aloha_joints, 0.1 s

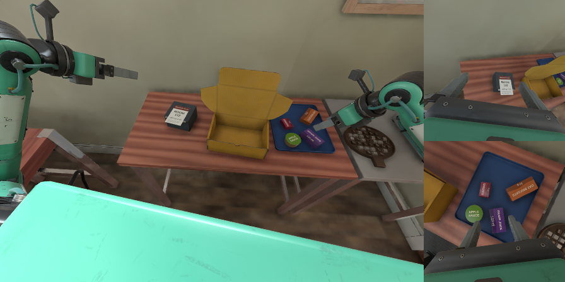R joints 46 56 -36 115 -106 88 2, 573 -288 109, 30 28 -91, 68 -73 0, 60. L joints 18 58 17 135 -107 87 25, 497 365 265, 74 -29 -61, -28 -95 12, 110. Torso joints 438. Base. Camera 125 15 532, 57 12 -81, 20 -98 0
[0.312, 1.018, 0.303, 2.356, -1.870, 1.522, 0.440, 1.00, 0.808, 0.980, -0.632, 2.009, -1.853, 1.535, 0.032, 0.55, 0.438, 0.000, 0.000, 0.000]

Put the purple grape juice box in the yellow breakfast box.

[0.311, 1.017, 0.305, 2.357, -1.870, 1.522, 0.439, 1.00, 0.835, 0.951, -0.672, 1.968, -1.872, 1.586, 0.021, 0.55, 0.438, 0.000, 0.000, 0.000]
